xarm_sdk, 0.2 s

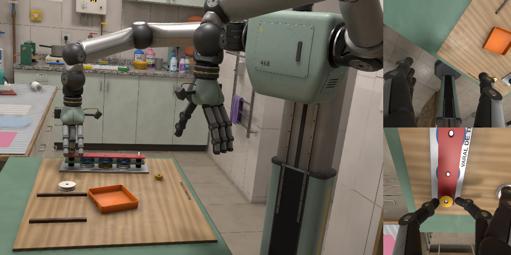R 563 -504 87, 0 -1 -100, 44 90 0, 31, tips 0 -25 145, 23 101 131, 0 23 146, -23 102 130. L 542 63 263, 0 0 -100, 0 -100 0, 126, tips 0 76 145, 23 -74 147, 0 -74 147, -23 -74 147. Base. Camera 1247 709 527, -70 -67 -24, -71 70 9
right.set_servo_cartesian([562.6, -503.7, 87.0, -179.8, 0.3, 153.9])
right.set_gripper_position(207)
right.move_thumb(0.0, -25.0, 144.7)
right.move_index(23.0, 100.6, 130.8)
right.move_middle(0.0, 23.3, 146.3)
right.move_ring(-23.0, 101.7, 129.9)
left.set_servo_cartesian([541.6, 62.9, 262.7, -179.9, 0.1, 0.0])
left.set_gripper_position(850)
left.move_thumb(0.0, 75.7, 144.9)
left.move_index(23.0, -74.1, 146.5)
left.move_middle(0.0, -74.1, 146.5)
left.move_ring(-23.0, -74.1, 146.5)
base.move(0.0, 0.0, 0.0)

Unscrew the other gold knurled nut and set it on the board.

right.set_servo_cartesian([562.6, -503.9, 87.0, -180.0, 0.7, 125.8])
right.set_gripper_position(205)
right.move_thumb(0.0, -24.8, 144.6)
right.move_index(23.0, 101.8, 129.2)
right.move_middle(0.0, 22.6, 146.3)
right.move_ring(-23.0, 102.1, 129.9)
left.set_servo_cartesian([541.6, 62.8, 262.6, -179.9, 0.1, 0.0])
base.move(0.0, 0.1, 0.0)
